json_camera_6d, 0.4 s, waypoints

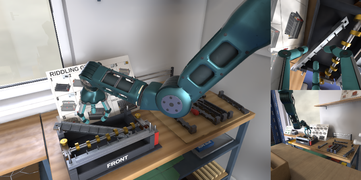R -166 107 752, -6 84 54, 29 53 -79, 54, tips 0 -35 152, 31 18 152, -31 18 152. Base. Camera 562, -1 -89 -46
{"arm": {"position": [-0.166, 0.107, 0.752], "rotation": [0.956, -0.112, 0.271, 0.288, 0.534, -0.795], "gripper": 0.054, "thumb": [0.000, -0.035, 0.152], "index": [0.031, 0.018, 0.152], "middle": [-0.031, 0.018, 0.152]}, "base": [0.000, 0.000, 0.000]}

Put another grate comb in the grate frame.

{"arm": {"position": [-0.168, 0.142, 0.748], "rotation": [0.987, 0.112, 0.113, 0.023, 0.602, -0.798], "gripper": 0.055, "thumb": [0.000, -0.036, 0.152], "index": [0.031, 0.017, 0.152], "middle": [-0.031, 0.018, 0.152]}, "base": [0.000, 0.000, -0.001]}
